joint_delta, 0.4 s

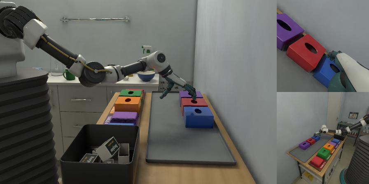R joints 36 31 60 3 -69 37, 554 -564 103, 0 1 -100, 65 -76 -1, 96, tips 15 -31 112, 21 124 112, 4 125 113, -13 125 110, -29 121 89. Torso joints 399. Base. Camera -503 -1185 486, 74 61 -28, 63 -77 -1

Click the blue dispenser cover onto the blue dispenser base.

R486502530501485507500t500500500i500500500m500500500r500500500l500500500 B558449451
